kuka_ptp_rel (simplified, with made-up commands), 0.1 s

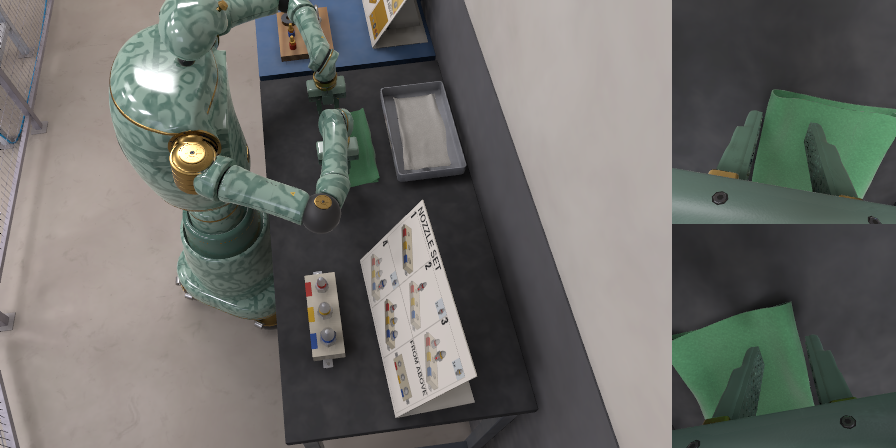R joints 89 32 -95 113 111 -102 23, 413 -101 48, 0 0 -100, -100 -2 0, 38. L joints 81 38 -86 117 110 -109 25, 407 129 46, 1 -1 -100, 100 1 1, 38. Torso joints 314. Base. Camera 352 -1054 1402, 2 50 -87, 99 -12 -4

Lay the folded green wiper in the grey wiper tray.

R: PTP_REL {A1 -0.54, A2 0.03, A3 -0.17, A4 0.13, A5 -0.85, A6 0.27, A7 -0.14}
L: PTP_REL {A1 -0.61, A2 0.02, A3 -0.12, A4 -0.07, A5 -0.82, A6 0.34, A7 -0.22}
L: GRIP(38.8)
